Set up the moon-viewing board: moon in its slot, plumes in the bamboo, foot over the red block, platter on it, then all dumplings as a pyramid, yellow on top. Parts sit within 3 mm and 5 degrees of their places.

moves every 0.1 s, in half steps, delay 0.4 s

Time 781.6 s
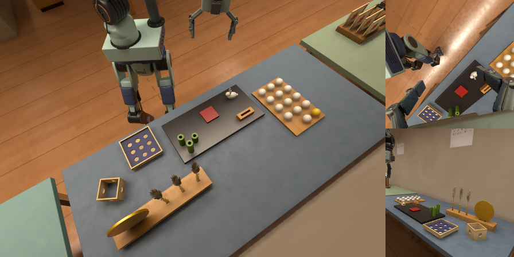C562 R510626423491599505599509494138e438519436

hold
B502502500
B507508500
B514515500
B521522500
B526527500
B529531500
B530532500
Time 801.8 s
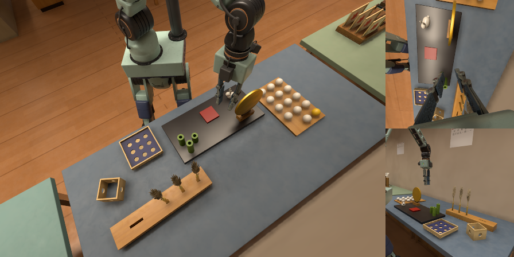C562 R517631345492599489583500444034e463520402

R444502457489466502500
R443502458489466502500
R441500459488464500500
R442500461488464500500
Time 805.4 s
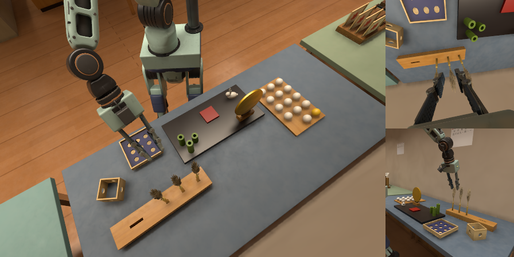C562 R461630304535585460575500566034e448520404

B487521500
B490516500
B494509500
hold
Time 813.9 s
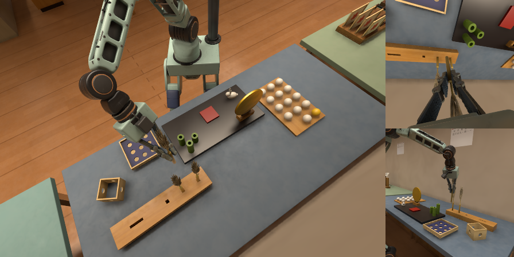C562 R471637306545585472552501585011e462553407

R516518525
R508518512
R503516505
R500510500
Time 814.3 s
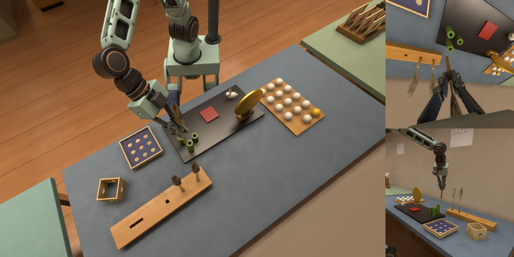C562 R481634322548585478541500591011e467547419

hold
hold
hold
hold
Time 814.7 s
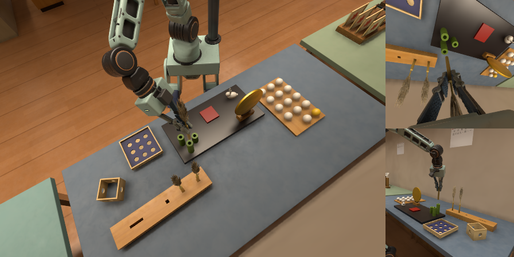C562 R483638326549585479540500592011e468546420

R499510498
R500518496
R500522496499500503500
R501522497
R500522500
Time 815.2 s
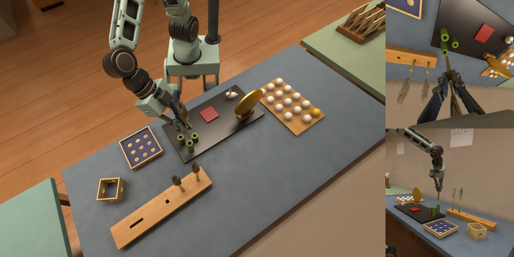C562 R483639326549585479540500592011e468546420

R499522498500502500500
R499520498
R500518500
R500512500
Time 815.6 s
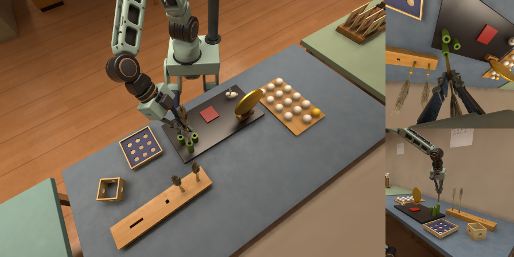C562 R483643325548585479540501592011e467547418

R500506500
hold
hold
hold
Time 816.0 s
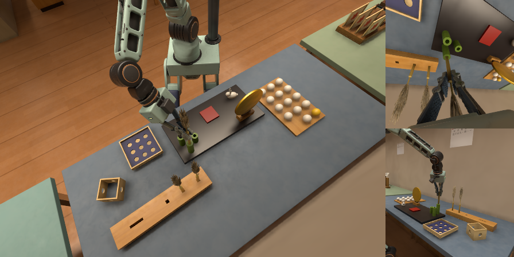C562 R483648325548585478540501592011e466548416

R500512500
R498524501
R500530500
R500530500
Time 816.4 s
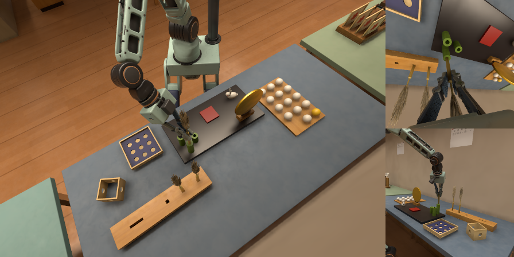C562 R483648325548585478540501592011e466548416

R500524500
R500514500
R500506500
R500504500500500500513
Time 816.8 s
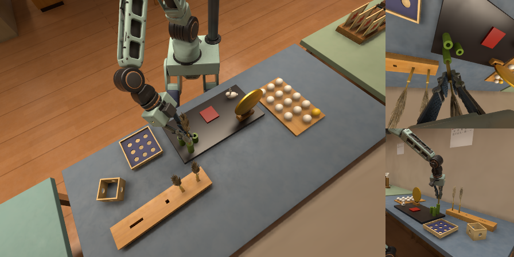C562 R483654325548585478540501592011e465549414

hold
hold
hold
R498496501
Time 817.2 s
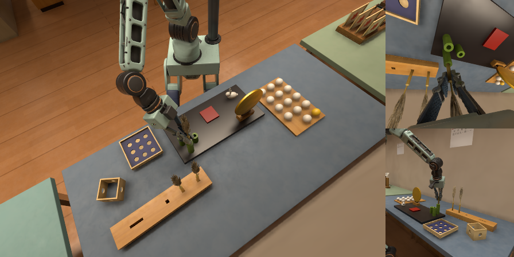C562 R483656325548585478540501592011e464550413

R490484504
R481470507
R468466509
R458472505500502500510
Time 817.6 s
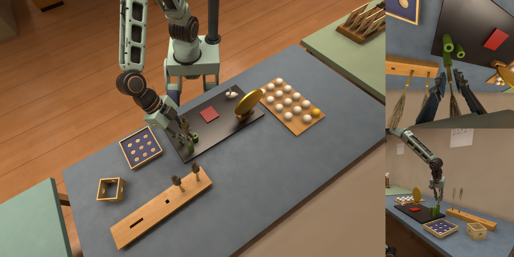C562 R483657325548585478540501592024e464550413

R450490485500510500500
R449506457500518500500
R459510429502528499500
R475504409502536499500
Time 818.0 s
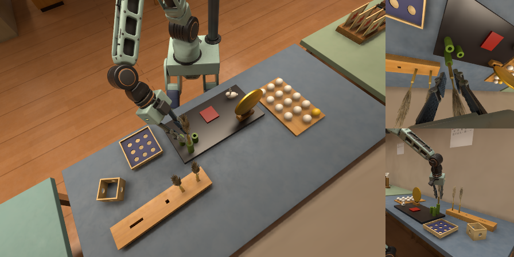C562 R477650326547585478541501591024e464549416

R491504404500536500500
R500506407498534501500
R506510416498528501500
R510516427498522501500
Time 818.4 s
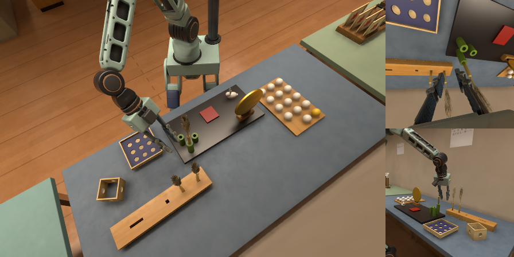C562 R467651315544585471555500583034e461551411

R512522445
R512520464497504499500
R508516479
R507514488
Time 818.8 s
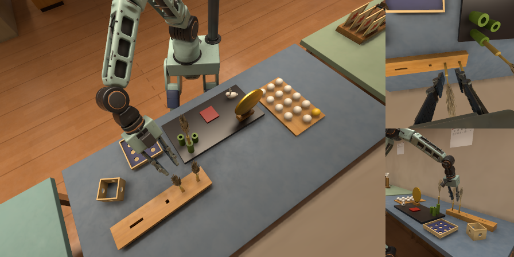C562 R468652296536585462572499569034e462557401

hold
R502504499
hold
hold
